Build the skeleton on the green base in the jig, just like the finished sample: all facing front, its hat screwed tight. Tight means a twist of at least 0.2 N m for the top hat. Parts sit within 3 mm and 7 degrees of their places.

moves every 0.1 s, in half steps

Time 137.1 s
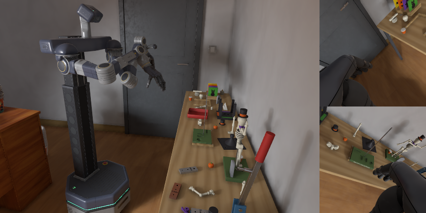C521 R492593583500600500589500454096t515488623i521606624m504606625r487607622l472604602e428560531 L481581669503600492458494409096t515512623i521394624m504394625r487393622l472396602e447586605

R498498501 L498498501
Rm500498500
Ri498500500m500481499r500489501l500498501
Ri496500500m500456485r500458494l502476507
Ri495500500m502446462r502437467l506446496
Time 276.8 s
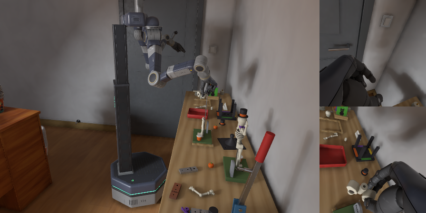C521 R566597563491598515581499559014t515532624i523560625m506561626r490543556l478542551e494578575 L560561802573566480474499404014t515474624i515432625m507456574r490460566l478461559e482587747

R495470474500536500500
R495472474500536500500
R494472472501536502500
R493472470501536502500
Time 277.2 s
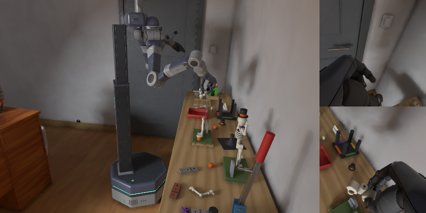C521 R565591557494598518594499534014t515532624i523560625m506561626r490543556l478542551e493579576 L560561802573566480474499404014t515474624i515432625m507456574r490460566l478461559e482587747

R493470470500536500500
R492472468498536501500
R493472466498536501500
R493472466500536500500
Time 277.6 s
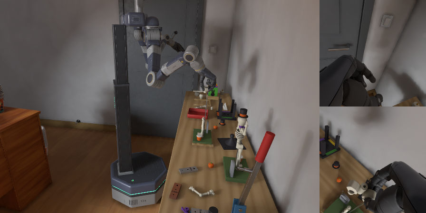C521 R564584549499598518600500506014t515532624i523560625m506561626r490543556l478542551e492579576 L560561802573566480474499404014t515474624i515432625m507456574r490460566l478461559e482587747

R494472468500534500500
R494476472500530500500
R494484477500526500500
R495500485500516500500
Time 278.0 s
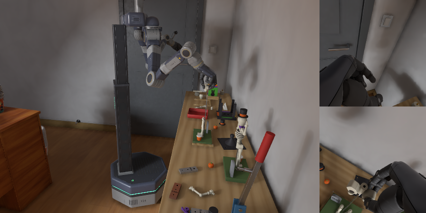C521 R563580543503598518599500484014t515532624i523560625m506561626r490543556l478542551e491579575 L560561802573566480474499404014t515474624i515432625m507456574r490460566l478461559e482587747

R497514493500508500500
R497514497
hold
hold
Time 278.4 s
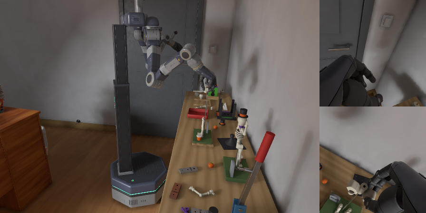C521 R563583543503598518598500482014t515532624i523560625m506561626r490543556l478542551e491580576 L560561802573566480473499404014t515474624i515432625m507456574r490460566l478461559e482587747

Rt502511497m500494498
hold
R499500503497504499500
R497502503495506498500
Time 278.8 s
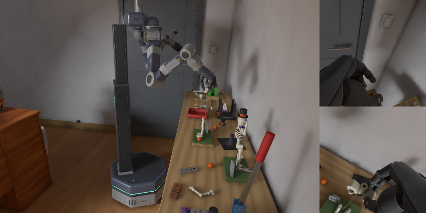C521 R563583543504598517598499480014t516532624i523560625m506560626r490543556l478542551e491580577 L560561802573566480474499404014t515474624i515432625m507456574r490460566l478461559e482587747

R496506502
R496512502497500499500
R498516501
R497518499
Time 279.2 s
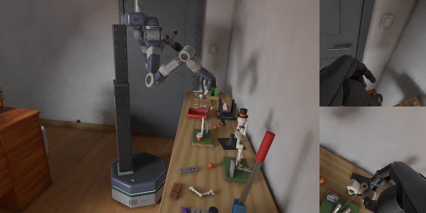C521 R563586543505599515598498480014t515532624i523560625m506560626r490543556l478542551e490582579 L560561802573566480473499404014t515474624i515432625m507456574r490460566l478461559e482587747

R498536501
R498550501e505520535
R498562501
R498570501
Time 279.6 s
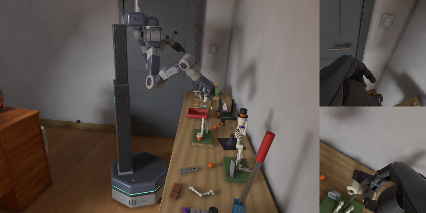C521 R563598543505599516598499480014t515532624i523560625m506560626r490543556l478542551e490585586 L560561802573566480474499404014t515474624i515432625m507456574r490460566l478461559e482587747

R498572501
R498572501
R498570501
R498566501
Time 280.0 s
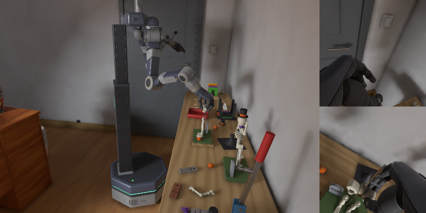C521 R563614543505599516598499480014t515532624i523560625m506560626r490543556l478542551e489589592 L560561802573566480473499404014t515474624i515432625m507456574r490460566l478461559e482587747

R498556501
R498544501
R498530501
R498520501
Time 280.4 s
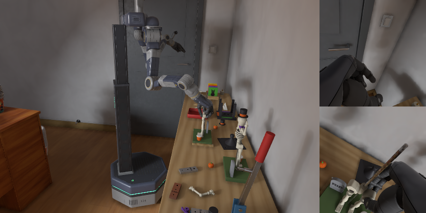C521 R563623543505599515598499480014t515532624i523560625m506560626r490543556l478542551e488590596 L560561802573566480473499404014t515474624i515432625m507456574r490460566l478461559e482587747

R498514501
R498514501
hold
hold
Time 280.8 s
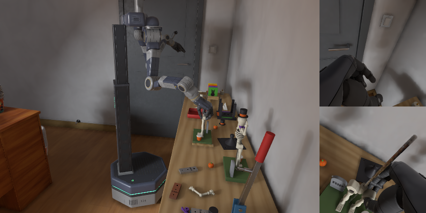C521 R563626543505599515598498480014t515532624i523560625m506560626r490543556l478542551e488590596 L560561802573566480474499404014t515474624i515432625m507456574r490460566l478461559e482587747

hold
hold
Rt501508498i500496499m499496498 L488518508500510500500t500503500i500498500
Rt500503499i500499499m500499499 L476538515501520502500
Rt500499500i500501500m500501500 L468552521503528501500
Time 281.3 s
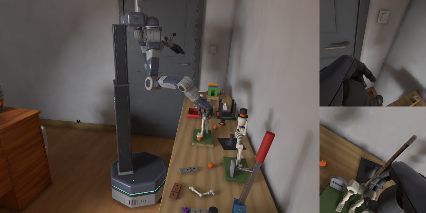C521 R563626543505599515598498480015t515531624i524561625m506561625r490543556l478542551e488590596 L557567803569566473464499407017t515476625i516431625m507456574r490460566l478461559e480587747

Rt500498500i500502500m500502500 L464558523503534501500
Rt500497500i500503500m500503500 L461562525503534501500
R497496499t500496500i500504500m500504500 L463562524503534503500
R497478495t500495500i500506500m500507500r500498504l500499503 L463564524503536503500
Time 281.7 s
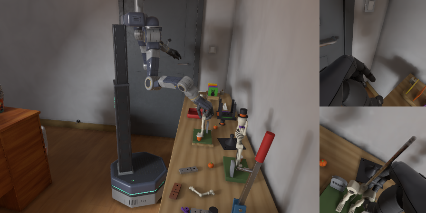C521 R563625543505599515598499480023t515527624i524565625m506565625r490543556l478541551e488590596 L549581808559568457440501420018t515476625i516430625m507456574r490460566l478461559e476587748

R497456493i500505500r500499504 L463562524503536503500
R498444490497498499500r500498507l501498506 L463562524503534503500
R501444488496492500500l501499503 L464564523503534503500
R509446485488486499500r500500503e503484463 L464564523503536503500
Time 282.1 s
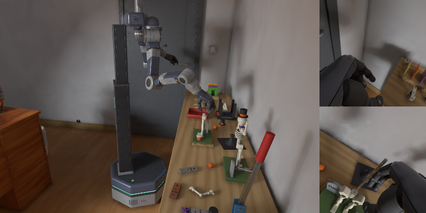C521 R564613540504599512599498484030t515524624i524569625m506570625r490540563l479539556e489588592 L540595813544570444421501439018t515476625i516430625m507456574r490460566l478461559e475584756

R516444482484480499500r500500502l500500502 L463562521503536503500
R518444481481478498500r500500502l500500503 L467556519503532503500
R518448483481476498500l500500502 L470552516503528503500
R517452484481476498500r500500501l500500502 L475542513501522502500
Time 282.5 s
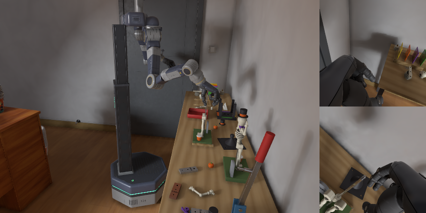C521 R568601536505600499600495502031t515524624i524569625m506570625r490540565l478539559e491584583 L533608817529571436409500459018t515476625i516430625m507456574r490460566l478461559e474578766

R515458484483478497500 L481530511501516502500
R511466486486484498500 L489514505503510501500
R507474490490490498500 L496504500
R502486495495494498500
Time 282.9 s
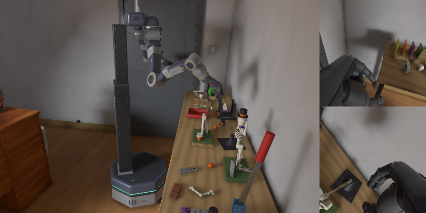C521 R571595533507599490599494514031t515524624i524569625m506570625r490540566l478539560e493581578 L531611818525572435406500465018t515476625i516430625m507456574r490460566l478461559e474574771

hold
hold
hold
B500498494
B500495484
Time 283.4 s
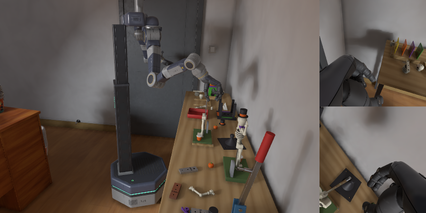C521 R569594532507599489599494513031t515524624i524569625m506570625r490540566l478539560e493581578 L533611817524572435406500466018t515476625i516430625m507456574r490460566l478461559e475575770

B500492473
B499489463
B499486454
R497502495 B499483445
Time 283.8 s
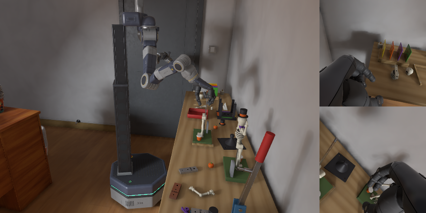C521 R552594513506599489600494500031t515524624i524569625m506570625r490540566l478539560e483581569 L552611800516572432403500478018t515476625i516430625m507456574r490460566l478461559e487575762

B499481438
B498479432
B498478428
B498478425
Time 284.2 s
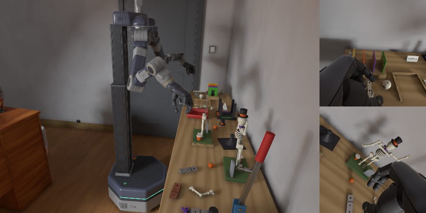C521 R518595486503599488598494479031t515524624i524569625m506570625r490540566l478539560e464581556 L579611767501572430400500499018t515476625i516430625m507456574r490460566l478461559e507575745

B498477423
B498477423
B498478425
B498479429
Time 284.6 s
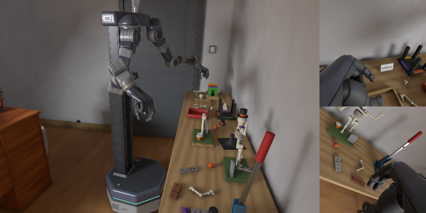C521 R475595466500599487590494457031t515524624i524569625m506570625r490540566l478539560e438581547 L600611724484572432403500523018t515476625i516430625m507456574r490460566l478461559e525575720

B499480434
B499482441
B499484448
B499487457
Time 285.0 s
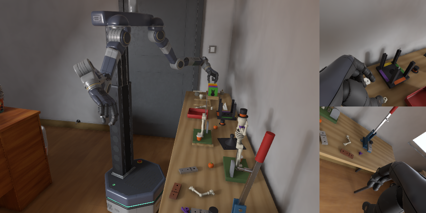C521 R440595457498599488581494442031t515524624i524569625m506570625r490540566l478539560e417581544 L609611690473572436408500539018t515476625i516430625m507456574r490460566l478461559e534575698

B499490467
B500493477
B500497488
hold
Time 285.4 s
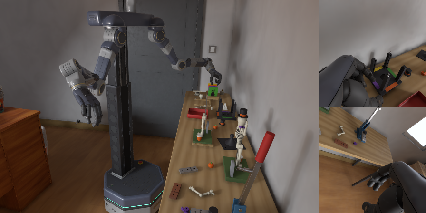C521 R428595456498599488577494437031t515524624i524569625m506570625r490540566l478539560e409581544 L610611678469572438411500545018t515476625i516430625m507456574r490460566l478461559e537575688

hold
hold
hold
hold
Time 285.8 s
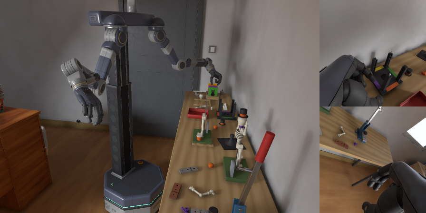C521 R429595456497599488577494437031t515524624i524569625m506570625r490540566l478539560e409581544 L611611679469572438410500544018t515476625i516430625m507456574r490460566l478461559e537575688

hold
hold
hold
hold
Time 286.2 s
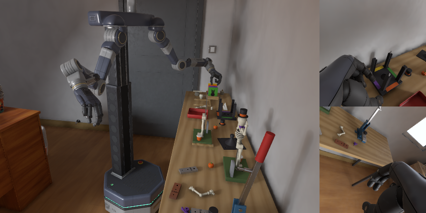C521 R429595456497599488577494437031t515524624i524569625m506570625r490540566l478539560e409581544 L611611679469572438410500544018t515476625i516430625m507456574r490460566l478461559e537575688

R498502501 L498502501
R498512501e500512500 L498510501e500512500
R498524501e500526500 L498522501e500526500
R498534501e500536500 L498534501e500536500
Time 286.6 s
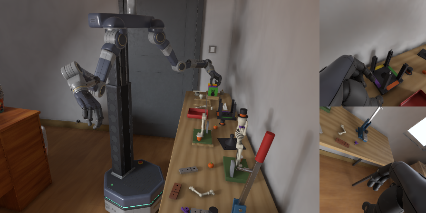C521 R429599456497599488577494437031t515524624i524569625m506570625r490540566l478539560e409583544 L611615679469572438410500544018t515476625i516430625m507456574r490460566l478461559e537577688

R498542501e501540502 L498544501e502538499
R498550501e503544503 L498550501e502538499
R498546501e503542501 L498544501e500540500
R498540501e500540500 L499538503e500540500
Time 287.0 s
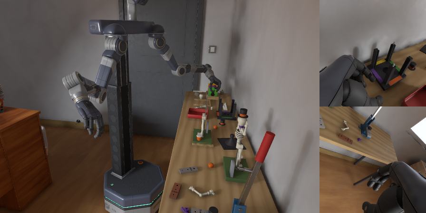C521 R429609456497599488578494437031t515524624i524569625m506570625r490540566l478539560e409593544 L611625679469572438410500544018t515476625i516430625m507456574r490460566l478461559e537586688

R498538501e500540500 L499538503e500540500
R496538502e500540500 L498540501e500540500
R498538501e500540500 L498540501e500540500
R498538501e500540500 L498538501e500540500
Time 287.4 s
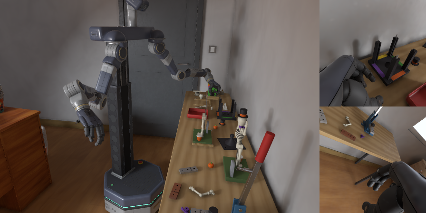C521 R429618456497599488577494437031t515524624i524569625m506570625r490540566l478539560e409602544 L611634679469572438410500544018t515476625i516430625m507456574r490460566l478461559e537595688

R498538501e500540500 L498538501e500540500
R498538501e500540500 L498536501e500540500
R498538501e500540500 L498538501e502540499
R498540501e500540500 L498540501e502540499
